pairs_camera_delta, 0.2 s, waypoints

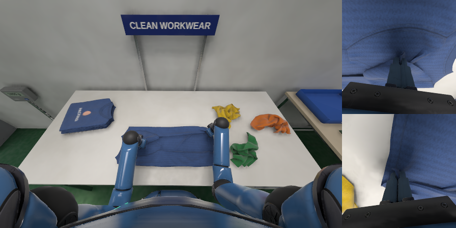R 276 144 863, 0 41 91, -87 45 -20, 6. L -194 204 795, 0 38 92, -98 -20 8, 4. Base. Head 0 52. Camera 1621, 0 -62 -79

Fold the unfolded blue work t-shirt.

R: position x=+0 y=+3 z=+1 rotation rx=+0.2 ry=+0.0 rz=+0.0 grip=+1 | L: position x=+0 y=+9 z=+1 rotation rx=-1.3 ry=-0.2 rz=-0.1 grip=-4 | base forward=+1 left=+0 turn_left=+0.0
